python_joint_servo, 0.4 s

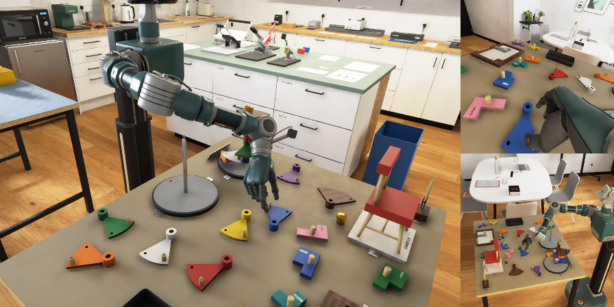R joints 94 21 -115 78 -122 86 -23, 683 -140 58, 42 3 -91, 10 -100 1, 36, tips 15 12 124, 15 82 125, 6 44 74, -10 40 66, -21 39 60. Torso joints 687. Base. Camera 1014 -834 623, -50 72 -48, 81 59 4
arm.servo_j([1.634, 0.367, -2.012, 1.353, -2.132, 1.509, -0.409])
arm.gripper.move(0.036)
arm.move_thumb(0.015, 0.012, 0.124)
arm.move_index(0.015, 0.082, 0.125)
arm.move_middle(0.006, 0.044, 0.074)
arm.move_ring(-0.010, 0.040, 0.066)
arm.move_little(-0.021, 0.039, 0.060)
torso.move(0.687)
base.move(0.000, 0.000, 0.000)

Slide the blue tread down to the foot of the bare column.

arm.servo_j([1.647, 0.464, -2.040, 1.349, -2.206, 1.313, -0.596])
arm.gripper.move(0.037)
arm.move_thumb(0.015, 0.011, 0.124)
arm.move_index(0.015, 0.081, 0.125)
arm.move_middle(0.006, 0.043, 0.075)
arm.move_little(-0.020, 0.039, 0.060)
